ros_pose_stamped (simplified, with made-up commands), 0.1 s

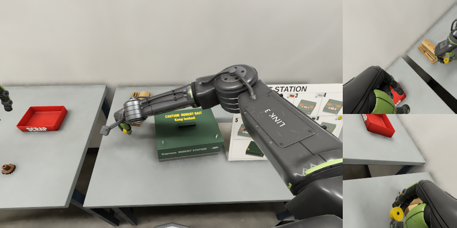R 539 93 54, 1 -1 -100, 86 51 1, 19, tips 14 27 125, 25 61 126, 7 61 125, -10 40 58, -21 40 52. L 434 332 333, 0 0 -100, -94 34 0, 11, tips 15 -29 124, 15 -65 126, 6 -44 74, -10 -40 66, -21 -39 59. Base. Camera 100 -12 629, 64 -13 -76, -20 -98 0
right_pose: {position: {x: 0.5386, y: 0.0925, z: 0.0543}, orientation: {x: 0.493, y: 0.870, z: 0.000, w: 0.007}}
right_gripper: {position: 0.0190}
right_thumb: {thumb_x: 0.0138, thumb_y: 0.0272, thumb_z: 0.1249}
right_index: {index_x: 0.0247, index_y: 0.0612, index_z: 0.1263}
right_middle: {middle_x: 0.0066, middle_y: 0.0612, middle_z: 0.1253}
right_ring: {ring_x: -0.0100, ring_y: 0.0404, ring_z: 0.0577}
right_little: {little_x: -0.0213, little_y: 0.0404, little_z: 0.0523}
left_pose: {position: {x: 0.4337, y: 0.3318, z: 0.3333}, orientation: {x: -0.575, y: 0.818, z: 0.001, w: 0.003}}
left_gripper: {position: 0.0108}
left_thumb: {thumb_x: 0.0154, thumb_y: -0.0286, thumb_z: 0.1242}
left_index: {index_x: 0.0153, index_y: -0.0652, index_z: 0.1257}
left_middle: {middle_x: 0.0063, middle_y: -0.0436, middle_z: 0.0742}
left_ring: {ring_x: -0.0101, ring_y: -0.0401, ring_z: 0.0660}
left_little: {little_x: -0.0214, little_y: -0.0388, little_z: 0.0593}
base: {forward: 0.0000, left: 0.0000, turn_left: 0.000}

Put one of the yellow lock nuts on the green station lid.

right_pose: {position: {x: 0.5117, y: 0.0688, z: 0.0966}, orientation: {x: 0.447, y: 0.895, z: -0.001, w: 0.005}}
right_gripper: {position: 0.0036}
right_thumb: {thumb_x: 0.0169, thumb_y: 0.0452, thumb_z: 0.1204}
right_index: {index_x: 0.0225, index_y: 0.0506, index_z: 0.1230}
right_middle: {middle_x: 0.0059, middle_y: 0.0552, middle_z: 0.1227}
right_ring: {ring_x: -0.0104, ring_y: 0.0408, ring_z: 0.0575}
right_little: {little_x: -0.0209, little_y: 0.0406, little_z: 0.0519}
left_pose: {position: {x: 0.4335, y: 0.3313, z: 0.3336}, orientation: {x: -0.575, y: 0.818, z: 0.001, w: 0.003}}
left_gripper: {position: 0.0104}
left_thumb: {thumb_x: 0.0154, thumb_y: -0.0284, thumb_z: 0.1242}
left_index: {index_x: 0.0151, index_y: -0.0653, index_z: 0.1257}
left_middle: {middle_x: 0.0063, middle_y: -0.0435, middle_z: 0.0741}
left_ring: {ring_x: -0.0102, ring_y: -0.0400, ring_z: 0.0658}
left_little: {little_x: -0.0207, little_y: -0.0389, little_z: 0.0585}
base: {forward: 0.0001, left: 0.0000, turn_left: 0.000}
